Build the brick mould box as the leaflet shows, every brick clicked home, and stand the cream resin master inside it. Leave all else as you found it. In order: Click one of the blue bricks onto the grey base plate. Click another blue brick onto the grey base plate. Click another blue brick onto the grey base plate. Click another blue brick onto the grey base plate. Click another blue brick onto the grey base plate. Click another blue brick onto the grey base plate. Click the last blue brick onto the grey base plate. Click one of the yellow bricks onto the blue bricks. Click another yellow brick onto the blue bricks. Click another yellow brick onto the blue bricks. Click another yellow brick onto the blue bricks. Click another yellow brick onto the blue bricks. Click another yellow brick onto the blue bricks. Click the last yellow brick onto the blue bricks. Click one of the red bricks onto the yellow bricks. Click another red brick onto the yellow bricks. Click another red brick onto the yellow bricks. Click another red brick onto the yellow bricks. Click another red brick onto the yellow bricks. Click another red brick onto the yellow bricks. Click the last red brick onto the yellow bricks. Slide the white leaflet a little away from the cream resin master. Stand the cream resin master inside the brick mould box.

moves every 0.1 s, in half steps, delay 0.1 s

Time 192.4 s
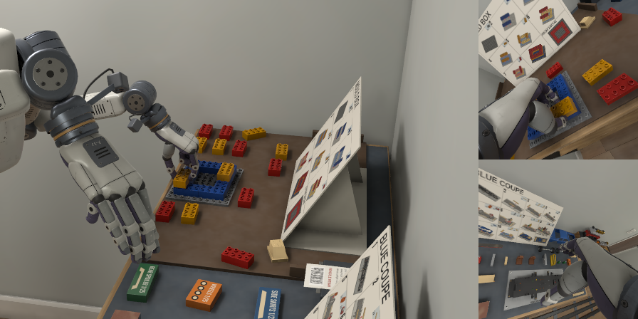C527 R459624451500600500577500436096t515488623i521606624m504606625r487607622l472604602e364591435 L467701633502600501402501519014t515473624i515433625m506455562r490457556l478458551e364670647

L503534503t504465486i506534485
hold
L501524502
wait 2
L501518502t502481495i503518495
L501512502t500499500i500501500
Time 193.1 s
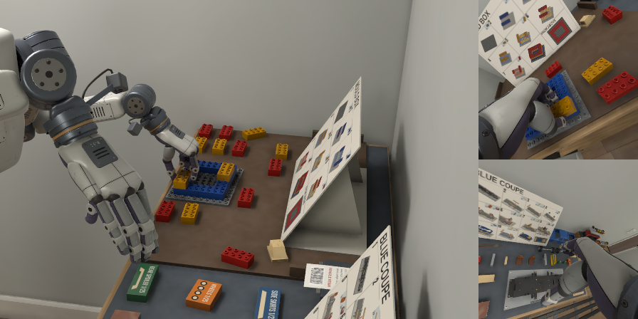C527 R459624451500600500577500436096t515488623i521606624m504606625r487607622l472604602e364591435 L467702633502600502402502519014t515474624i515434624m506455562r490457556l478458551e363671646

L501506502t500502500i500498500
L501496502t500504500i500496500
L501472502t500508500i500491501m500501503r500501502l500501501
L501448504t500503500i500495501m500501505l500500503
L502450524t500505500i500495500m500501506r500502506l500501503
